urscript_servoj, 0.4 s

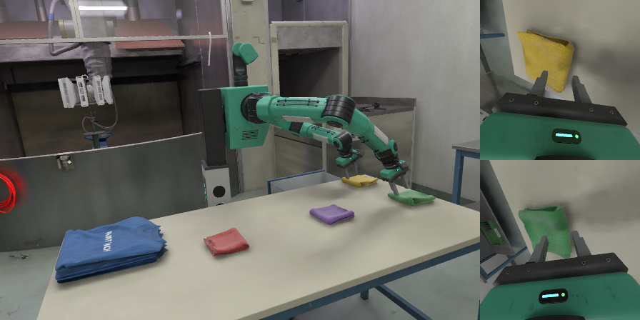R joints 92 64 -124 91 -109 41 -56, 635 -492 868, 38 -5 -93, -92 -11 -37, 50. L joints 65 -14 -89 66 43 -93 2, 574 -191 870, 34 17 -92, -91 -17 -37, 50. Torso joints 701. Base. Camera -331 -1657 1383, 20 95 -23, 97 -22 -7
servoj([1.6126, 1.1158, -2.1586, 1.5880, -1.8960, 0.7189, -0.9854]) # right
rq_move(139) # right
servoj([1.1295, -0.2374, -1.5545, 1.1514, 0.7488, -1.6182, 0.0355]) # left
rq_move(140) # left
set_torso([0.701])
set_base([0.000, 0.000, 0.0000])

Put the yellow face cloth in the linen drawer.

servoj([1.1049, -0.2379, -1.5686, 1.1133, 0.7308, -1.5785, 0.0234]) # left
set_base([0.000, 0.000, 0.0001])
